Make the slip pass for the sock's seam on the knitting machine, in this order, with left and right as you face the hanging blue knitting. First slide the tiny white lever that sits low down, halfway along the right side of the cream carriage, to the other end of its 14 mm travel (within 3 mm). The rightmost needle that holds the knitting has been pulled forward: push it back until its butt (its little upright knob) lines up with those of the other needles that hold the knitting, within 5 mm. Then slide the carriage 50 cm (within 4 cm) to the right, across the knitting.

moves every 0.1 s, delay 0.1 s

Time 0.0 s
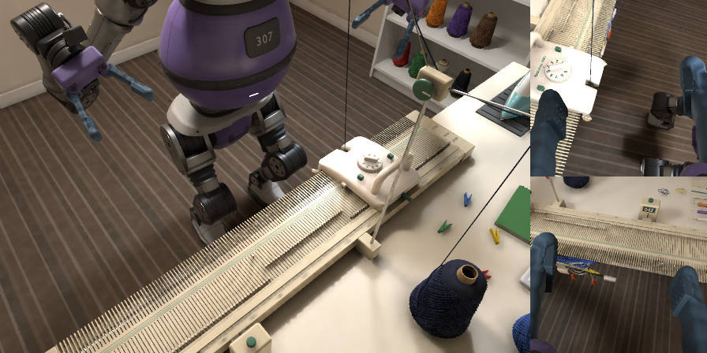C549 R441616383570544444431522431100e381656456 L563618450441557443419463546100e607629548

hold
R502501496501499501500
R504502489501498503492
R512504488502496505500
R523506493503495507488
R533509497503495508500
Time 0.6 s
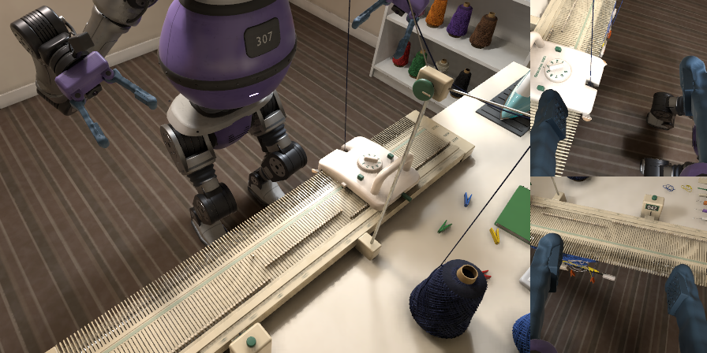C549 R447618378569551449433519428080e377651448 L563618450441557443419463546100e607629548

R541513498503494508488
R546515501503494507500
R548517504503494507488
R547517509502494507500
R546518514503494507488
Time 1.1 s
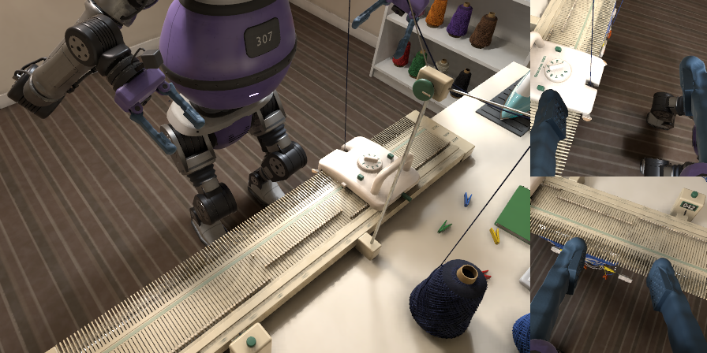C549 R470626379566563459439514422056e375640432 L563618450441557443419463546100e607629548

R542519518503494507500
R536518519503495506500e514475466
R533518518503495506488e528501472
R535519514503495506500e543520475
R539521510503494507488e551527478
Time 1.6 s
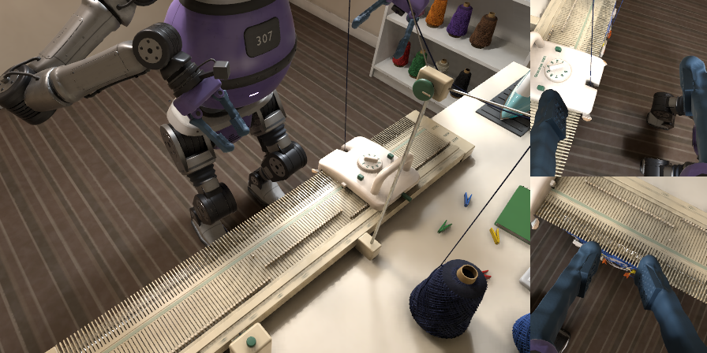C549 R493638390560575470445510417032e387630410 L563618450441557443419463546100e607629548

R540521507503493507500
R540522506503494507489
R539523505503494507500
R538523505503494507491
R537523505503494507500
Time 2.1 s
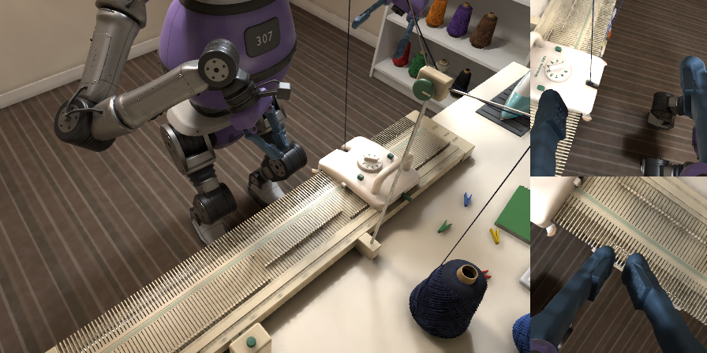C549 R513649393552583480454508412004e411639403 L563618450441557443419463546100e607629548

R537524506503494508500
R536525505503495508500
R534525505503495507500
R528523505503494507500
R522520505503495506500
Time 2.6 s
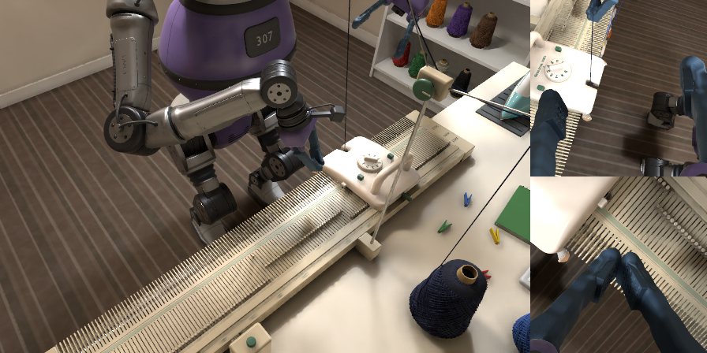C549 R533663396540591490462507408000e435643402 L563618450441557443419463546100e607629548

R515515504503496504500
R509510503502497503500
R504505502
hold
hold
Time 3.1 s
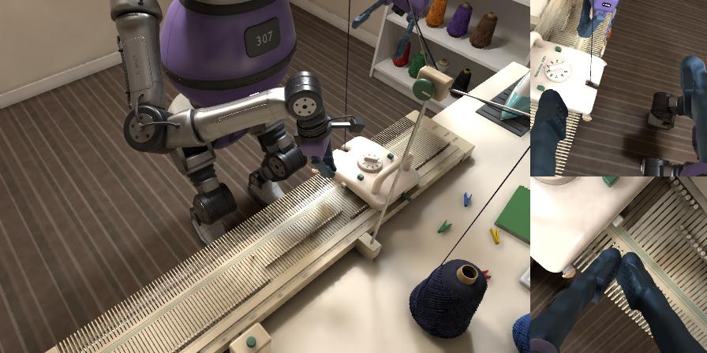C549 R539669398534594496467508406000e444643403 L563618450441557443419463546100e607629548

hold
R502509503
R505517506
R506519504
R506518501
R505515499
